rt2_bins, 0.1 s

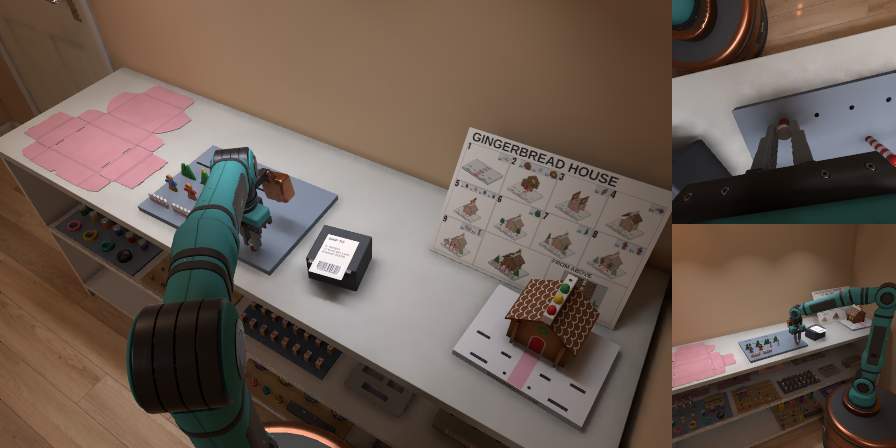R 518 165 48, 0 -1 -100, 31 95 -1, 18. Camera -227 -277 959, 66 21 -72, 25 -97 -5

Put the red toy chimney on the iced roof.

0 128 126 142 128 128 128 255
